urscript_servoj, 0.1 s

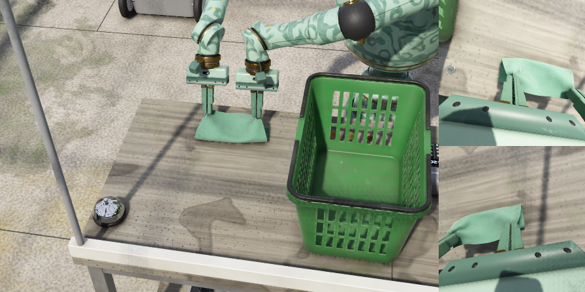R joints 77 19 -92 61 -114 58 -21, 618 -74 73, 28 33 -90, 74 -67 -1, 2. L joints 92 -3 -120 68 107 -84 147, 517 19 73, 20 23 -95, 73 -68 -1, 2. Torso joints 402. Camera 1307 1166 1301, -36 -62 -70, -84 54 -5
servoj([1.3377, 0.3250, -1.6002, 1.0578, -1.9862, 1.0183, -0.3650]) # right
rq_move(251) # right
servoj([1.6000, -0.0540, -2.0897, 1.1840, 1.8666, -1.4712, 2.5718]) # left
rq_move(250) # left
set_torso([0.402])

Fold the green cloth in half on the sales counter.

servoj([1.4170, 0.4040, -1.6057, 1.2053, -1.9977, 1.0926, -0.3153]) # right
rq_move(246) # right
servoj([1.6924, -0.0413, -2.0542, 1.2648, 1.9574, -1.5455, 2.6173]) # left
rq_move(247) # left
